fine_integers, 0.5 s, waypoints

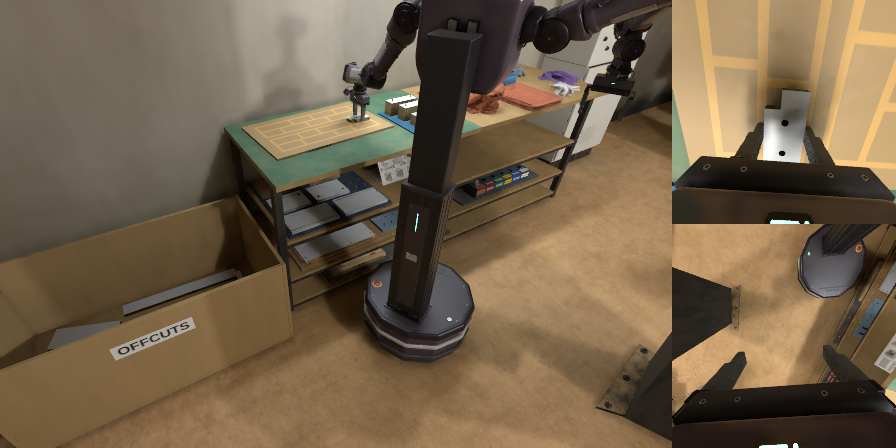R 301 -413 1137, 0 0 -100, 0 100 0, 110. L 370 603 872, 0 0 -100, 37 93 0, 54. Base. Camera -1261 -409 1635, 65 46 -61, 58 -82 0
30086,-41262,113736,-7,-31388,-24,11000,36986,60258,87168,-5887,-30851,-60,5389,0,0,0

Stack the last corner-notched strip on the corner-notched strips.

30146,-41176,113764,-6,-31385,-13,11000,37707,60268,90003,-5091,-30978,-25,4425,-5,-18,-4
